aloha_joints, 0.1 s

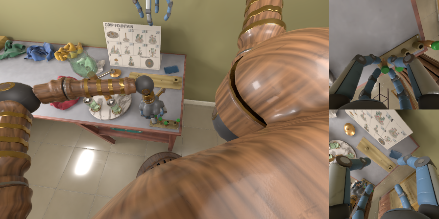R joints 55 107 -85 83 -74 97 -15, 740 -400 1267, 0 0 -100, -70 -71 0, 108, tips 0 -64 178, 64 0 179, 0 64 178, -64 0 179. L joints 5 81 -105 114 -100 76 -6, 387 -163 915, -10 -4 -99, -44 -89 8, 35, tips 0 27 179, 27 0 179, 0 -27 179, -27 0 179. Torso joints 384. Base. Camera 91 -39 1609, 39 -26 -89, -55 -83 0
[0.093, 1.408, -1.837, 1.995, -1.752, 1.327, -0.105, 0.18, 0.000, 0.027, 0.179, 0.027, 0.000, 0.179, 0.000, -0.027, 0.179, -0.027, 0.000, 0.179, 0.958, 1.865, -1.486, 1.450, -1.286, 1.685, -0.270, 0.55, 0.000, -0.064, 0.178, 0.064, 0.000, 0.179, 0.000, 0.064, 0.178, -0.064, 0.000, 0.179, 0.384, 0.000, 0.000, 0.000]

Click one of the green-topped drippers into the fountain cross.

[0.094, 1.408, -1.837, 1.996, -1.752, 1.327, -0.104, 0.16, 0.000, 0.024, 0.179, 0.024, 0.000, 0.179, 0.000, -0.024, 0.179, -0.024, 0.000, 0.179, 0.959, 1.865, -1.486, 1.450, -1.286, 1.685, -0.270, 0.55, 0.000, -0.064, 0.178, 0.064, 0.000, 0.179, 0.000, 0.064, 0.178, -0.064, 0.000, 0.179, 0.384, 0.000, 0.000, 0.000]
